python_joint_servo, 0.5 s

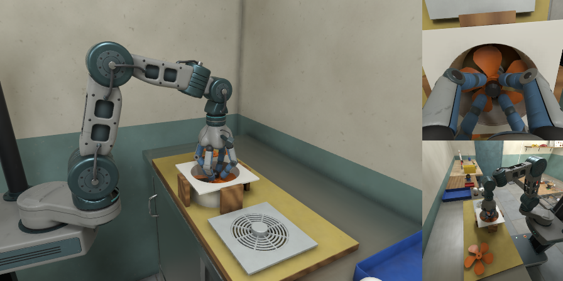R joints 34 -41 7 105 0 68 -130, 542 -52 100, 0 0 -100, -73 68 0, 36, tips 0 -27 157, 27 0 158, 0 27 157, -28 0 157. Torso joints 569. Base. Camera 275 -739 473, 32 88 -34, 94 -34 1
arm.servo_j([0.601, -0.721, 0.128, 1.832, -0.003, 1.182, -2.270])
arm.gripper.move(0.036)
arm.move_thumb(0.000, -0.027, 0.157)
arm.move_index(0.027, 0.000, 0.158)
arm.move_middle(0.000, 0.027, 0.157)
arm.move_ring(-0.028, 0.000, 0.157)
torso.move(0.569)
base.move(0.000, 0.000, 0.000)

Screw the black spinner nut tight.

arm.servo_j([0.604, -0.732, 0.128, 1.833, 0.013, 1.180, -2.392])
arm.gripper.move(0.021)
arm.move_thumb(0.000, -0.020, 0.157)
arm.move_index(0.018, 0.000, 0.158)
arm.move_middle(0.000, 0.020, 0.157)
arm.move_ring(-0.018, 0.000, 0.157)
